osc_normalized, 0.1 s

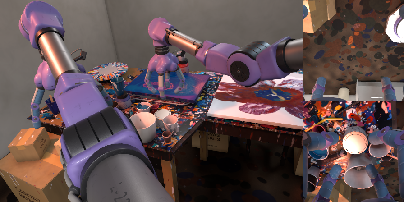R 770 -376 171, 3 0 -100, -56 83 -1, 81, tips 0 -50 179, 50 0 179, 0 50 179, -50 0 179. L 736 54 304, 0 0 -100, -37 -93 0, 195, tips 0 110 179, 110 0 179, 0 -110 179, -110 0 179. Camera 123 236 652, 67 -54 -51, -68 -72 -13

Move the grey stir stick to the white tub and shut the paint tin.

done
